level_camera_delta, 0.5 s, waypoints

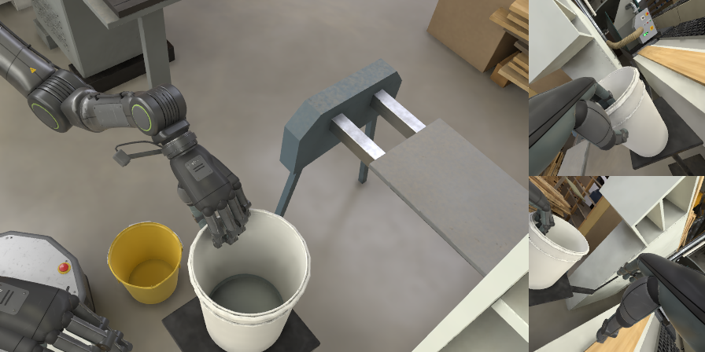R -211 752 225, 31 93 -22, 93 -34 -14, 114, tips 18 -13 147, 25 124 148, 5 125 149, -15 125 145, -33 123 122. L -39 864 470, 20 95 -24, -62 31 72, 32, tips 18 -28 148, 25 -76 150, 5 -79 149, -15 -80 145, -33 -83 130. Camera 2131, 5 82 57, 100 -6 0

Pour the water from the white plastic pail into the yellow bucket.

R500500500 L500514501500499500483t500492500i500511500m500510500r500510500l500498500
